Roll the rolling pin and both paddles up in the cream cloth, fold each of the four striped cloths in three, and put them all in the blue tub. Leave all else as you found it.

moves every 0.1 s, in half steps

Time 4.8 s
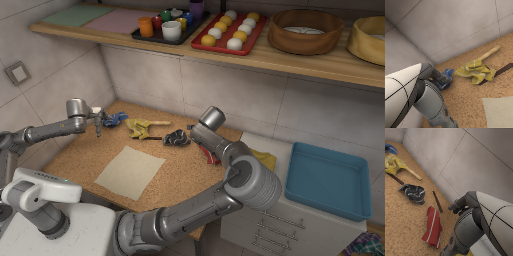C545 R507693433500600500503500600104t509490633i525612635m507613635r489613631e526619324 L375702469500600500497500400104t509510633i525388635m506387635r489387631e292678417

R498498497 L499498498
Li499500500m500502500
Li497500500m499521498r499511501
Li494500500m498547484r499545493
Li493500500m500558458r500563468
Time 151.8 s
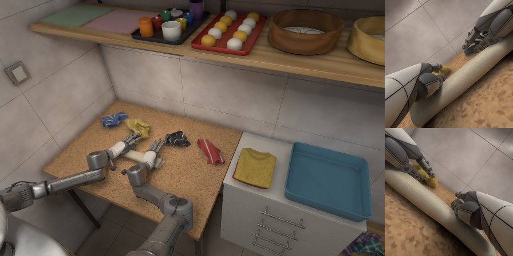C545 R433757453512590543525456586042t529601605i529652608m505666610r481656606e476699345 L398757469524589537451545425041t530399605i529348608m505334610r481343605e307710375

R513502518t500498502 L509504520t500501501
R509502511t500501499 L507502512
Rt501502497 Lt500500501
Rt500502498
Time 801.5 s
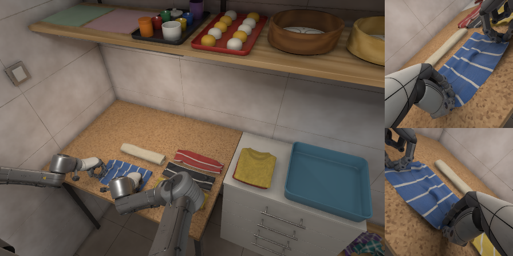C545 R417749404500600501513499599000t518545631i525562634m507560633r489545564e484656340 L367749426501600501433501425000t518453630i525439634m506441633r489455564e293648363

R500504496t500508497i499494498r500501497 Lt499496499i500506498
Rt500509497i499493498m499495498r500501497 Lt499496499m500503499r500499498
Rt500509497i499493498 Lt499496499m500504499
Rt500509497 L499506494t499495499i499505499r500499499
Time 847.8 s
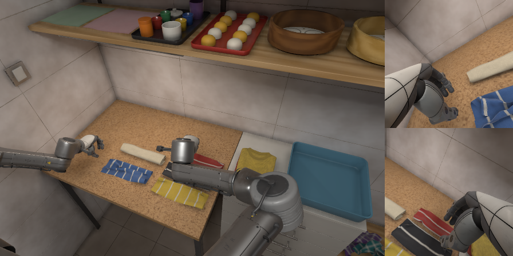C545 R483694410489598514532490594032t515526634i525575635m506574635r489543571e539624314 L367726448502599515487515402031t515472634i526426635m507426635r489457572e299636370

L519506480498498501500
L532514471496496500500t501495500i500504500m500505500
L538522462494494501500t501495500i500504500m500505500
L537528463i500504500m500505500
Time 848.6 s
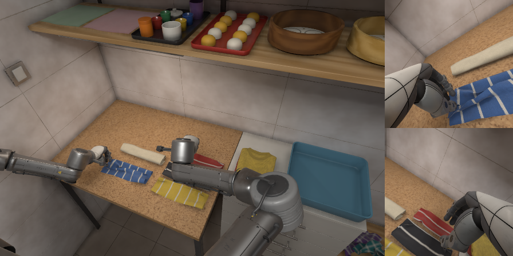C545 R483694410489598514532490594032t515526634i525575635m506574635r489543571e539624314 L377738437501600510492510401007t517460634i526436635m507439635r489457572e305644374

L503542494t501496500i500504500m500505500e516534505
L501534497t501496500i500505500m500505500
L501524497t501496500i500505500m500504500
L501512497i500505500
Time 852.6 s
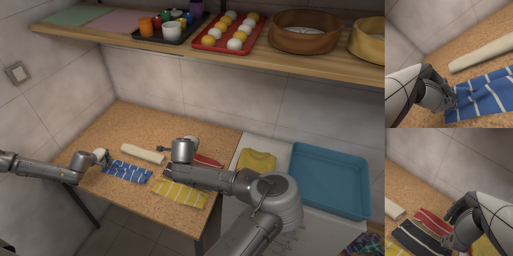C545 R483694410489598514532490594032t515526634i525575635m506574635r489543571e539624314 L377741437500600510492510401000t518455634i526444636m507446635r489456568e306647374

Lt498513500i501487501m500486501r500500503
L499498498t497516500i502485500m500486500
Li500488500m500488501
Lm500494500
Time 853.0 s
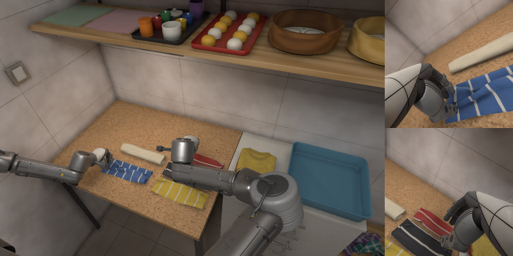C545 R483694410489598514532490594032t515526634i525575635m506574635r489543571e539624314 L377741437500600510492510401025t515470634i527428636m507429635r489456571e306647374

hold
hold
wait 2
L501500497501502497500
L501504497
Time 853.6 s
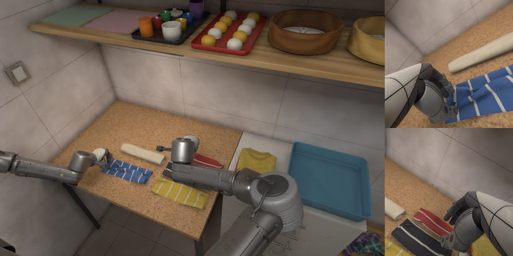C545 R483694410489598514532490594032t515526634i525575635m506574635r489543571e539624314 L377741437501599510492510401027t515471634i526427636m507428635r489456571e306647374

L500508496500500500500
L502510496
L502510496500500500500
L501510497
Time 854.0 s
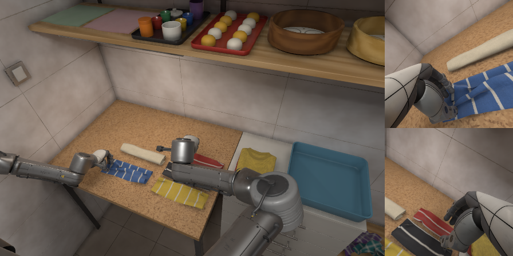C545 R483694410489598514532490594032t515526634i525575635m506574635r489543571e539624314 L377744437501600510492510401027t515471634i526427636m507428635r489456571e306649374

L501508497
L501506497
hold
hold
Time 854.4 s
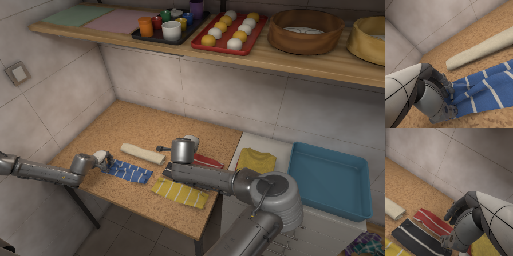C545 R483694410489598514532490594032t515526634i525575635m506574635r489543571e539624314 L377745437501600510492510401027t515471634i526427636m507428635r489456571e306650373

hold
L501498497503500501500
L501500497504500500500
L501500497506500499500
L501500497506500499500
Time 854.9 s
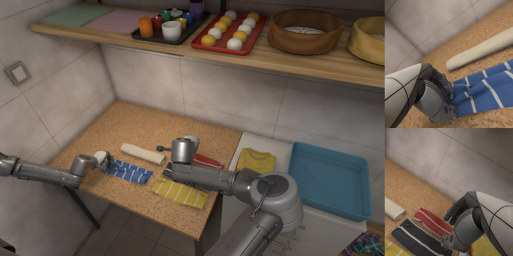C545 R483694410489598514532490594032t515526634i525575635m506574635r489543571e539624314 L377745437502599512492512401027t515471634i526427636m507428635r489456571e306651373

L501500497504500500500
hold
hold
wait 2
L502496499t501496500i499505500m500504500
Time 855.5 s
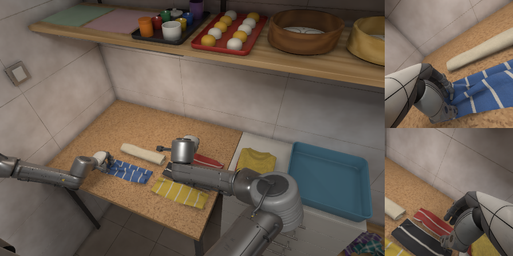C545 R483694410489598514532490594032t515526634i525575635m506574635r489543571e539624314 L377746437502599514492514401027t515471634i526427636m507428635r489456571e306652373

L501496502t501494500i499507499m500505500
Li500507499m500505500
L501498502t501496500i500506500m500505500
Lt501496500i500504500m500505500
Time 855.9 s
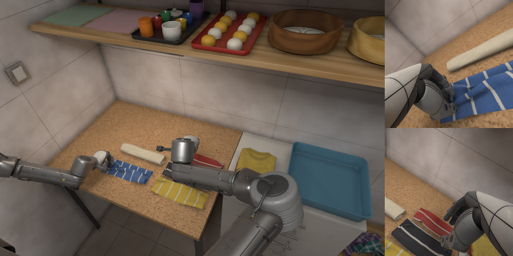C545 R483694410489598514532490594032t515526634i525575635m506574635r489543571e539624314 L377746438502599514492514401013t516465634i526436636m507435635r489456571e306652373

L501496502t501496500i500505500m500505500
L501496502t501496500i500506500m500505500
L501496502t501496500m500505500
L501496502t501496500i500506500m500505500
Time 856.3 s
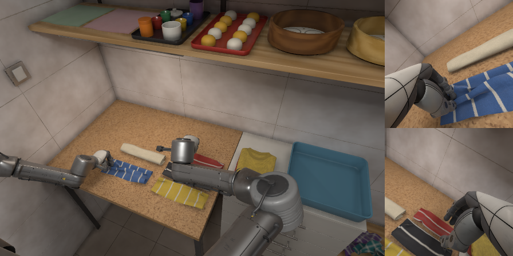C545 R483694410489598514532490594032t515526634i525575635m506574635r489543571e539624314 L378746439502599514492514401002t517460634i526442636m507441636r489456571e306652373

L501496502t501496501i500506500m500506500
Lt501496500i500506499m500506500
L502498499t501495500m500506500
Lt501493500
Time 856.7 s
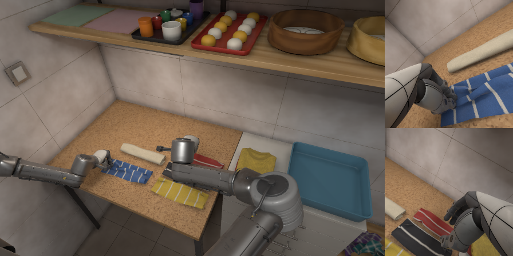C545 R483694410489598514532490594032t515526634i525575635m506574635r489543571e539624314 L378745439502599514492514401000t517457635i526447635m507447636r489456571e307652373

L500496500
Lt501493498i499504499m499504498
Lt502486494i498507497m499507496r500500498
Lt502480492i496510496m499510494r500500497
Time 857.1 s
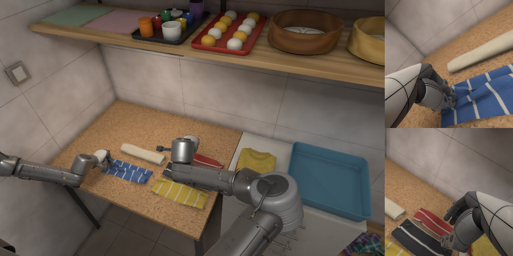C545 R483694410489598514532490594032t515526634i525575635m506574635r489543571e539624314 L377745440502599514492514401000t518455635i527447635m507448636r489456570e307652373

Lt502479492i496510496m499510494r500500497
Lt502480492r500500497
Lt502480492m497509495r500500497
L502494499t502480492r500500497e509494508
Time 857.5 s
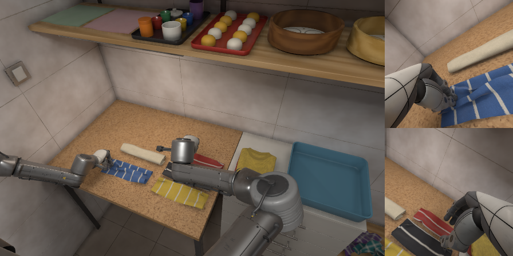C545 R483694410489598514532490594032t515526634i525575635m506574635r489543571e539624314 L377745440502599514492514401000t518454635i526447635m508449636r489456566e307652373

L503490501t502480492r500499497e510492510
L504488502t502481492r500499497e506494506
L503488501t502481492r500499497
L501488502t502481493r500499497
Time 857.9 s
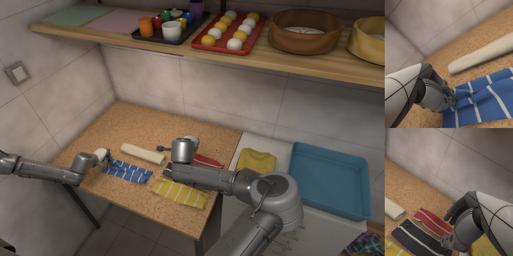C545 R483694410489598514532490594032t515526634i525575635m506574635r489543571e539624314 L378743441502599514492514401000t518454635i526447635m507449635r489455562e307650374

L501488502t502481493
Lt502481493r500499499
L502494499t502480493r500499499
Lt502481492
Lt500500499i499498500m500496500r500500502
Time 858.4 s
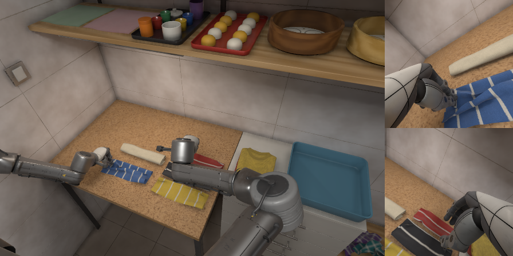C545 R483694410489598514532490594032t515526634i525575635m506574635r489543571e539624314 L378742441502599514492514401000t518454635i526447635m507449635r489454560e307649374

Lr500502505
Lr500502507
Lt501495499i499502499m500500499r500502506
Li499503499m500501499r500501503
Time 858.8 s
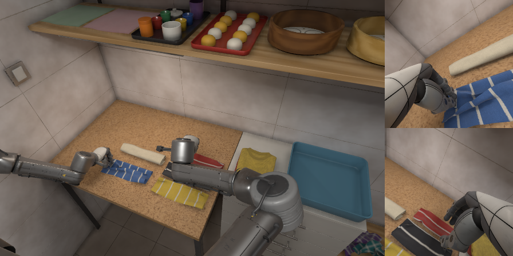C545 R483694410489598514532490594032t515526634i525575635m506574635r489543571e539624314 L378742441502599514492514401000t518455634i526444636m507446635r489456567e307649374

Lr500499500
Lm500501500r500500499
Lt500497499r500500501
Li500503499
Lt500498499
Lr500500501
Lt500497499i499502499
Li499502499
Lt500496499
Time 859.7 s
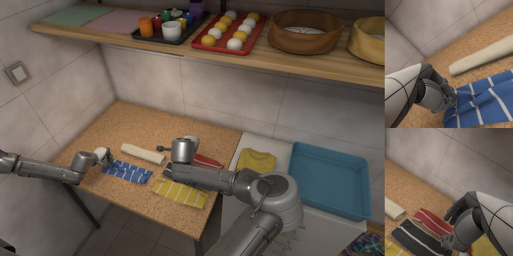C545 R483694410489598514532490594032t515526634i525575635m506574635r489543571e539624314 L378742441502599514492514401000t518454634i526444636m507446635r489456569e307649374

Li499503499r500500499
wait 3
Lt500497499i499502499
hold
hold
Lt500496499i499503499
hold
hold
L499498489500502500500t500497499
L495498482498506501500t500498499i500502500
L489498472497510502500r500500501
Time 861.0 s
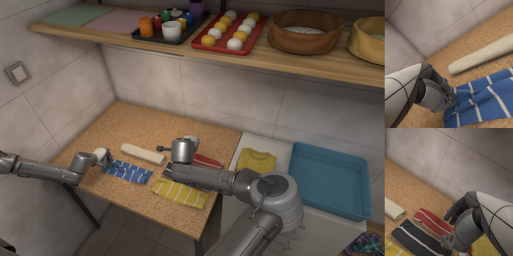C545 R483694410489598514532490594032t515526634i525575635m506574635r489543571e539624314 L377743440502599514490514401000t518454635i526444636m507446635r489456568e306649374

L486498467497512502500
L488500470497510502500t500497499i499503499
L492502477497508499500
L496508484
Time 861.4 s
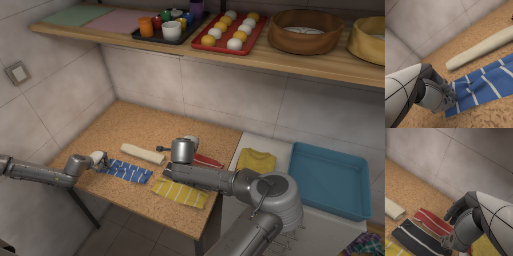C545 R483694410489598514532490594032t515526634i525575635m506574635r489543571e539624314 L375743434502599511483511402000t518455634i526445636m507446635r489456569e302647371

L496518489
L498520492
L500516496
L501508497
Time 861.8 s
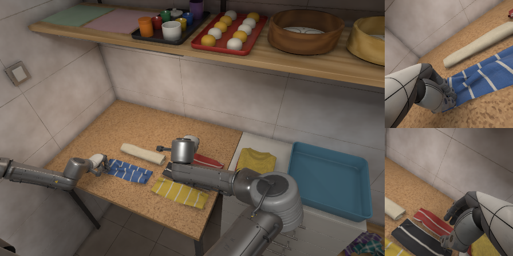C545 R483694410489598514532490594032t515526634i525575635m506574635r489543571e539624314 L374747433502599511482511402000t518455634i526445636m507446635r489456569e302650370

Lt501491498i498508498m500506499r500500499
Lt502485495i497511496m499509497r500500497
Lt502480493i496512496m499511496
Lt502480493m499509495r500500497
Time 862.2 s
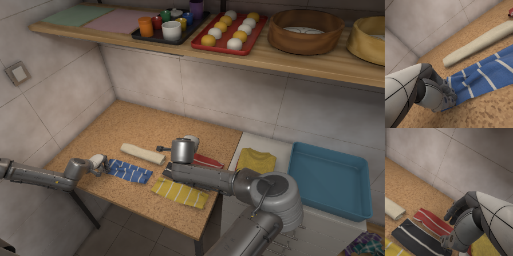C545 R483694410489598514532490594032t515526634i525575635m506574635r489543571e539624314 L374747433502599511482511402000t518454635i526446636m507449635r489456567e302650370

Lt502481492r500499497
Lt502480492i498511496r500499497
Lt502480492r500499497
L501498497t502480492i497510496r500499497
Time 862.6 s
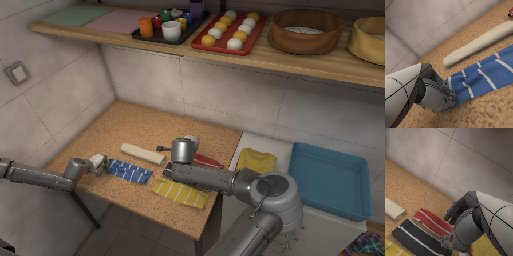C545 R483694410489598514532490594032t515526634i525575635m506574635r489543571e539624314 L374747433502599511482511402000t518455635i527448635m508450635r489455563e302650370

L501500497t502480492
Lt502480492r500499498
L502500499t502480493
L502502499t502480493
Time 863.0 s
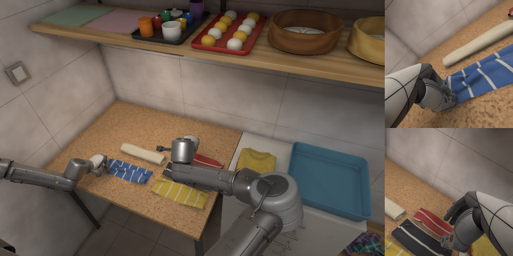C545 R483694410489598514532490594032t515526634i525575635m506574635r489543571e539624314 L374748433502599511482511402000t518455635i526447635m508450635r489454560e302651370

Lt502480492
Lt502480492
L501500497t502480492
Lt502480492
Lt502480492
Lt502480492
Lt501485494i498507497m498505497r500500501
L503500501t499500498i500494501m499492500r500502505
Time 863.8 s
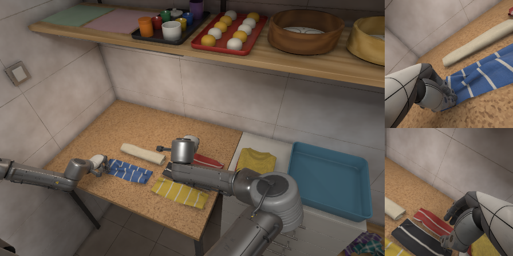C545 R483694410489598514532490594032t515526634i525575635m506574635r489543571e539624314 L374748433502599511482511402000t518454635i526447635m508449635r489454560e302651370

L502498503t497515499i501480502m500480501r500500507
L503498505t497520500i500482501m500478501r500502509
L503496505t497519500i500484499m499482500r500502507
L502498503t498514500i499492498
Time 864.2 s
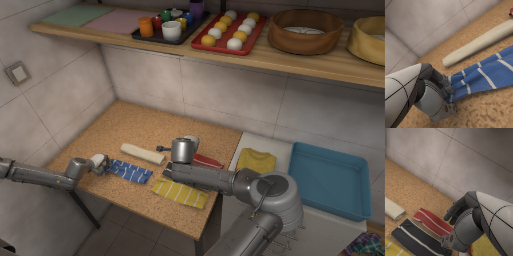C545 R483694410489598514532490594032t515526634i525575635m506574635r489543571e539624314 L375748434502599511482511402025t515469634i526428636m507428636r489456570e303651371

L500498504t498510500i499496499
L500498504
L501498506501500502500t499506500
L501498506t499504501
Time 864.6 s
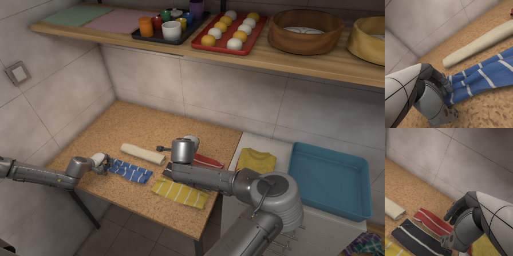C545 R483694410489598514532490594032t515526634i525575635m506574635r489543571e539624314 L375748435502599511482511402036t514476633i525425635m506424635r489457571e304651371

L501498506
L501498506t500500501
L499498507t500498500
L499498507t501496500
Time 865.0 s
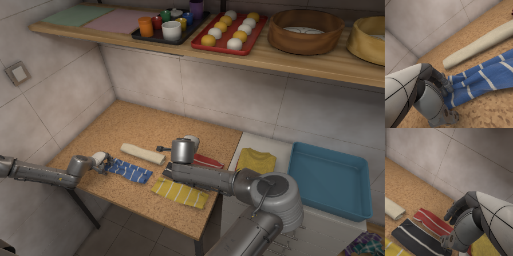C545 R483694410489598514532490594032t515526634i525575635m506574635r489543571e539624314 L375748437502599511482511402040t513481634i525425635m506424635r489457571e304651372

Lt501495500
L501498502t501494500
Lt501494500
Lt501495500
